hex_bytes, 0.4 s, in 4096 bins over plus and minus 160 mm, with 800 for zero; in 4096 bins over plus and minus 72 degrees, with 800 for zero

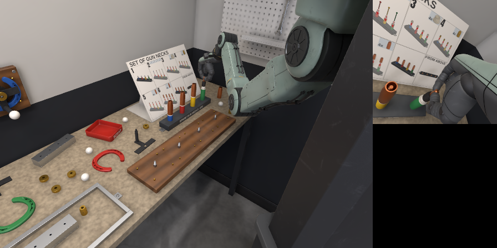R 119 498 1123, 0 100 1, -45 -1 89, 0, tips 22 43 128, 25 66 131, 8 54 76, -13 51 68. Base. Camera 644, 3 57 82, 100 -5 0

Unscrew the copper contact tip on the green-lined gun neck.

8098087FE7FB8045D2FFF7FE80D7F38007F27E6800800800800800800800800800
